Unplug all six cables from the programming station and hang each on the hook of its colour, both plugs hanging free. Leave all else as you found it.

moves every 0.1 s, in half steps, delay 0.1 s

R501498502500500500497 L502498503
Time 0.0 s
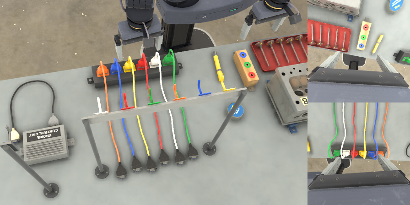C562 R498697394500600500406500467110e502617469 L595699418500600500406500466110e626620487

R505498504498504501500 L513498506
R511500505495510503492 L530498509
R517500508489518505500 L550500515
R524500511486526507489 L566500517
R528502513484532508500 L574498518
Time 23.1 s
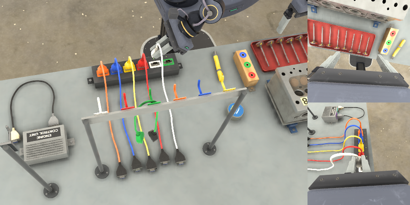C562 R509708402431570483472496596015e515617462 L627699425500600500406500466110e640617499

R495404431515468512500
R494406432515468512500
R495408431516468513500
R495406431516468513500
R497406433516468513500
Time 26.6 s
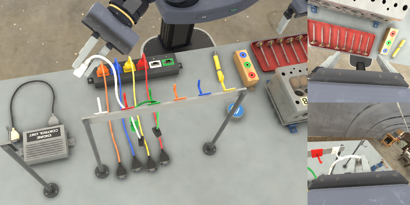C562 R467637337443535426423446534015e505620459 L627699425500600500406500466110e640617499

hold
hold
R503496483497496502500
R505496461495490503500
R507496441493486507500
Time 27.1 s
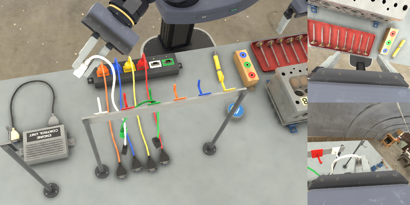C562 R467637336443534425423446533015e505621458 L627699425500600500406500466110e640617499

R504494430491482508500
R499492426490480507500
R486492435490478507500
R462494453489476505500
R438494474489476505500
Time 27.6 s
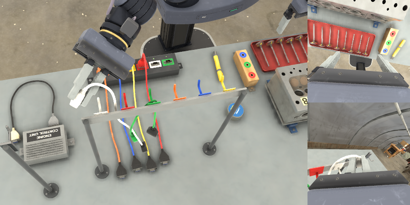C562 R467637318454526415422443525015e503629445 L627699425500600500406500466110e640617499

R423494507494482502500
R428498536500488500500
R445502562506496498500
R458516575514504496500
R476548566518510491500
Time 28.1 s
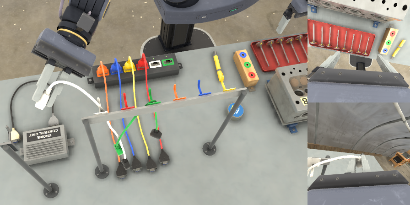C562 R450637320466523409420443515015e489633450 L627699425500600500406500466110e640617499

R485580546519512485500e497486521
R493604526518514481500
R501610516518516481500
R513612508517516479500
R517610508515516478500
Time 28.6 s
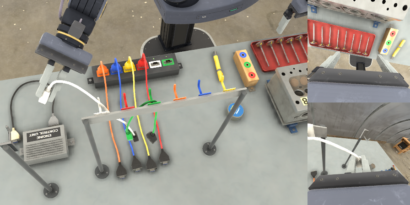C562 R446658331461542418414451516015e489629455 L627699425500600500406500466110e640617499

R523608506513516477500
R533604507512516478500
R542604506511518476500
R545600504508518476500e513520465
R546596501508516476500
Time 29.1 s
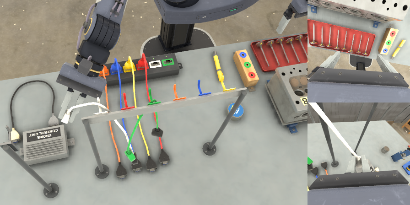C562 R453687332460559430409467524015e493632447 L627699425500600500406500466110e640617499

R542586501507514478500
R535566503505512482500
R524542503502508489500
R514520503501504494500
hold
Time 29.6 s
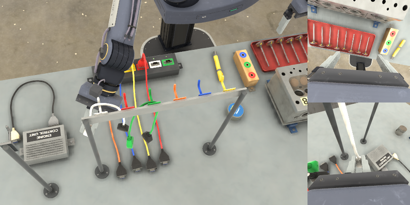C562 R462707331463569438408482534015e496637440 L627699425500600500406500466110e640617499

hold
hold
hold
hold
R501496502
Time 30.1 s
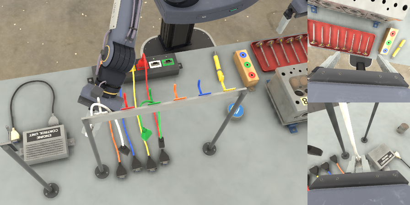C562 R463708331463570438408482535015e496637440 L627699425500600500406500466110e640617499

hold
R501496502
hold
hold
hold
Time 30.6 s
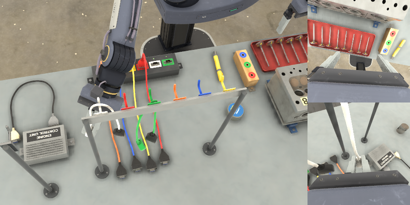C562 R463708331463570438408482535015e496637440 L627699425500600500406500466110e640617499

hold
hold
hold
hold
hold
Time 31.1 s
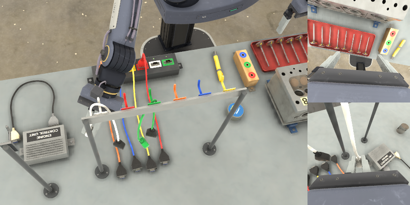C562 R463708331463570438408482535015e496637440 L627699425500600500406500466110e640617499

hold
hold
hold
hold
hold
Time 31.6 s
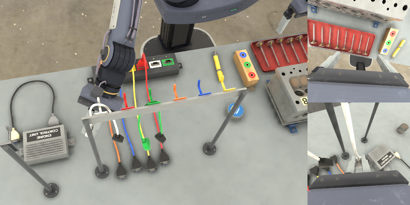C562 R463708331463570438408482535015e496637440 L627699425500600500406500466110e640617499

hold
hold
hold
hold
hold
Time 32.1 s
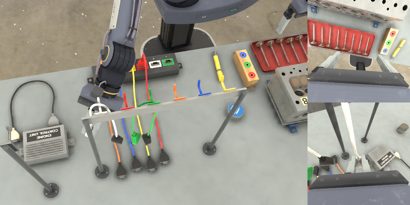C562 R463708331463570438408482535015e496637440 L627699425500600500406500466110e640617499

hold
hold
hold
hold
hold
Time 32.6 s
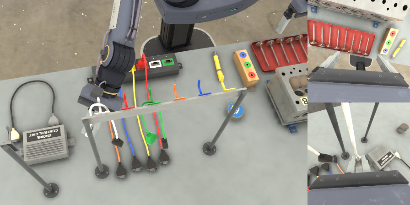C562 R463708331463570438408482535015e496637440 L627699425500600500406500466110e640617499

hold
hold
hold
hold
hold
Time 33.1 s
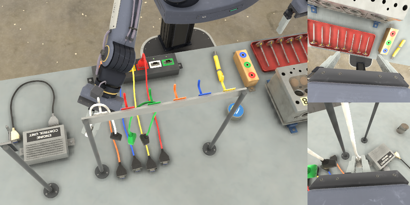C562 R463708331463570438408482535015e496637440 L627699425500600500406500466110e640617499

hold
hold
hold
hold
hold
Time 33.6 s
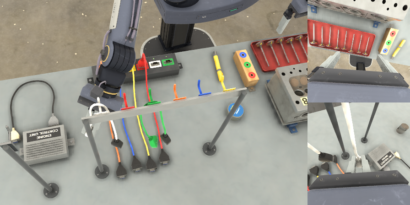C562 R463708331463570438408482535015e496637440 L627699425500600500406500466110e640617499

hold
hold
hold
hold
hold
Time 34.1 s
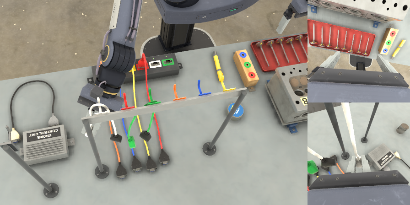C562 R463708331463570438408482535015e496637440 L627699425500600500406500466110e640617499

hold
hold
hold
hold
hold
